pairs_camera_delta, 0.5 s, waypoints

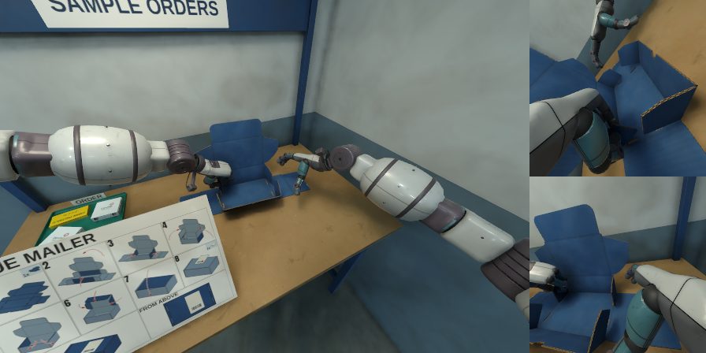R 85 8 741, -63 69 37, -25 -62 74, 119, tips 22 -44 130, 30 160 130, 6 159 132. L -191 36 769, -16 53 83, -86 33 -38, 0, tips 23 -46 132, 28 -65 136, 9 -56 78. Base. Head 3 40. Camera 568, 0 -77 -64

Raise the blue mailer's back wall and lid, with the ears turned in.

R: position x=-33 y=+30 z=+42 rotation rx=-2.1 ry=-0.4 rz=+14.8 thumb thumb_x=+0 thumb_y=+0 thumb_z=+0 index index_x=+0 index_y=+0 index_z=+0 middle middle_x=+0 middle_y=+0 middle_z=+0 | L: position x=-1 y=+5 z=+5 rotation rx=-0.4 ry=+0.0 rz=+0.3 thumb thumb_x=+4 thumb_y=-17 thumb_z=-9 index index_x=+4 index_y=+17 index_z=-12 middle middle_x=+0 middle_y=+0 middle_z=+0 | base forward=+0 left=+0 turn_left=+0.0
